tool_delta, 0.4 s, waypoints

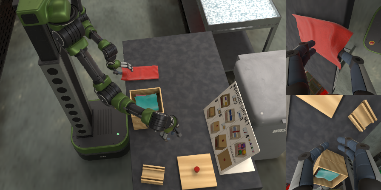R 48 1364 706, 0 100 0, -77 0 -64, 21, tips 0 -20 146, 12 18 146, -12 18 147. L -225 1544 1288, 57 82 5, -82 57 -7, 46, tips 0 9 146, 12 -54 147, -12 -54 147. Base. Camera 1566, -5 81 58, 100 7 0

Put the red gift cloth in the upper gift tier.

R500500500t500500500i500500500m500500499 L500495503490500500501t500500500i500500500m500500500 B500500500
